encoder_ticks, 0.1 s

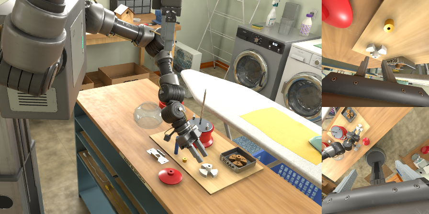R joints 161 9 -124 113 -40 56 -161, 379 -77 579, 0 0 -100, 0 -100 0, 110. L joints 71 22 -124 92 -2 -36 -80, 581 67 70, 58 -40 -71, 57 82 0, 36. Torso joints 868. Base. Camera 283 -896 828, 11 87 -49, 99 -7 8
3874,2151,642,3339,1591,2686,219,110,2857,2301,642,3090,2022,1635,1137,36,868,0,0,2048

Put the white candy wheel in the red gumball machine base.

3874,2151,642,3339,1591,2686,219,110,2853,2301,642,3081,2032,1645,1134,36,868,0,0,2048
